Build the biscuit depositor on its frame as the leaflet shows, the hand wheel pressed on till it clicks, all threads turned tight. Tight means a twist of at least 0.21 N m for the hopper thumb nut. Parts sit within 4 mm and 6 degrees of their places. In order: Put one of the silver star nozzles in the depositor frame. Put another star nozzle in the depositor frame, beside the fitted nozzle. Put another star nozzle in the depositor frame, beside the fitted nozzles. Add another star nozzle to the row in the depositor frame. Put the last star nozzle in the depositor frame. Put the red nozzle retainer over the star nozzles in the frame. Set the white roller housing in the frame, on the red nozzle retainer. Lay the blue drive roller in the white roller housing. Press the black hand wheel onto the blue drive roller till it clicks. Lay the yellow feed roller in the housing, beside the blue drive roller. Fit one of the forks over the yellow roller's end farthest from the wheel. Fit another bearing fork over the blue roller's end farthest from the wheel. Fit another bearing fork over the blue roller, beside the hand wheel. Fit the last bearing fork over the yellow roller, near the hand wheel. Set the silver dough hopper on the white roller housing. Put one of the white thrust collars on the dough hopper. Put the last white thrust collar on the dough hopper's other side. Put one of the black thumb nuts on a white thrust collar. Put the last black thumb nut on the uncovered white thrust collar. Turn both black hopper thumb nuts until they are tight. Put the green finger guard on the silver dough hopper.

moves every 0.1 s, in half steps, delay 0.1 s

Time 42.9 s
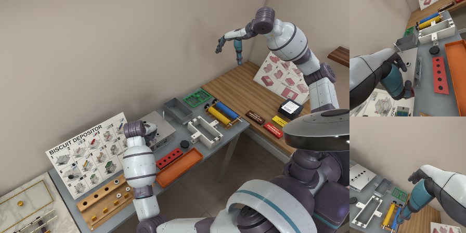C547 R575665512500600500433500574119t521486652i530630654m506630655e688675489 L474768443499600501468500405020t524470633i525413635m509446592e491760322

L432516414
L430514419
L429516421e489492437
L429514421498498500500e492492441
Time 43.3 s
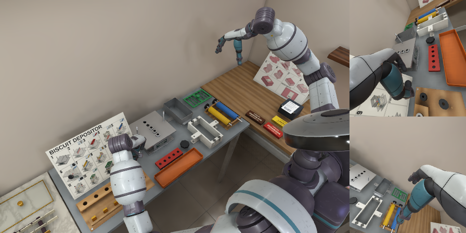C547 R575665512500600500433500574119t521486652i530630654m506630655e688675489 L461771428499600500468500405020t524470633i525413635m509446592e488759310

L429514421
L430514419
L431520421500500500500
L433534424
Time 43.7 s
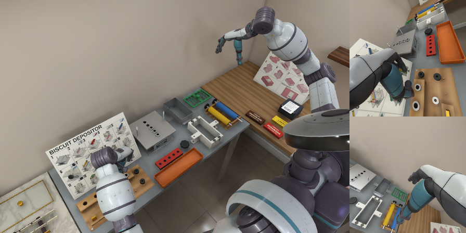C547 R575665512500600500433500574119t521486652i530630654m506630655e688675489 L444775408499600500469500405020t524470633i525413635m509446592e485756294

L445554437
L460574457
L476578475
L490562489
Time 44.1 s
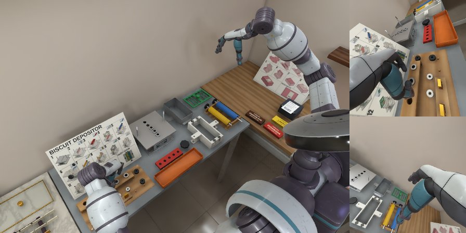C547 R575665512500600500433500574119t521486652i530630654m506630655e688675489 L435787398500600500469500405020t524470633i525413635m509446592e486756288

L498536498
L502516500
L502504500
hold
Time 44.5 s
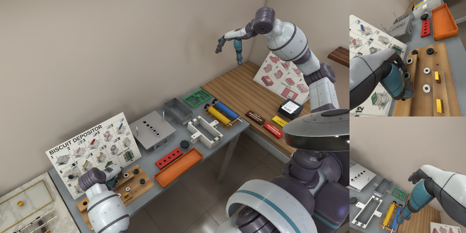C547 R575665512500600500433500574119t521486652i530630654m506630655e688675489 L435794398499600500469500405020t524470633i525413635m509446592e488758287

hold
Lt500497500i501504500
Lt500495500i501505500
Li501505500
Li500505500
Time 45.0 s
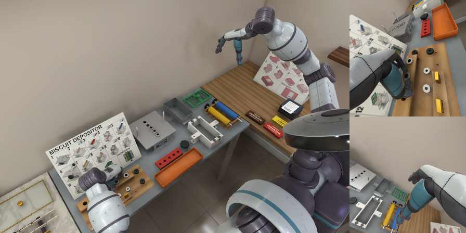C547 R575665512500600500433500574119t521486652i530630654m506630655e688675489 L435794398499600500469500405014t524467633i526417635m509446592e488758287

Li500505500
Lt500499500i500499500
Lt500498500
Lt500497500
Lt500496500
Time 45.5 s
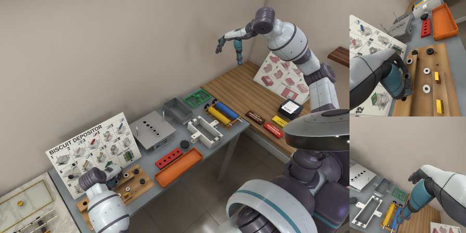C547 R575665512500600500433500574119t521486652i530630654m506630655e688675489 L435794398499600500469500405011t525464633i526418636m509446592e488758287

hold
Lt500499499i500504498
Lm500500498
L500486500
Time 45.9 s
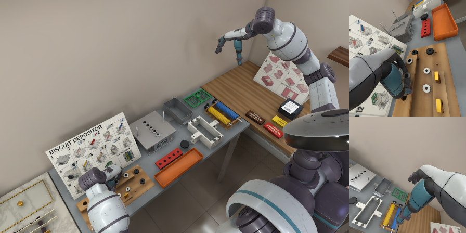C547 R575665512500600500433500574119t521486652i530630654m506630655e688675489 L435794398499600500469500405009t524462633i526419635m509446592e488758287

L500462500i500502500m500500498e494494503
L507438509t500498499i500502500m500500498e489490510
L522424525t500497499i500503500
L541432547t500496499i500504499m500500498
